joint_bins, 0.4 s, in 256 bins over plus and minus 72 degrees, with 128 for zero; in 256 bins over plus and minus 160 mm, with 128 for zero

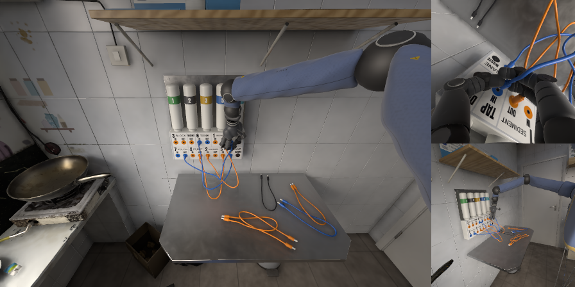R joints 114 13 -116 87 -67 4 32, 920 10 292, 34 -5 -94, -62 74 -26, 0, tips 0 -8 155, 15 0 156, -15 19 161. Torso joints 712. Base. Head 7 31. Camera 143 8 771, 85 11 -51, 13 -99 0

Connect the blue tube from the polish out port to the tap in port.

128 128 128 127 128 128 128 0 128 128 128 128 128 128 128 128 128 128 128 128 128 128 128
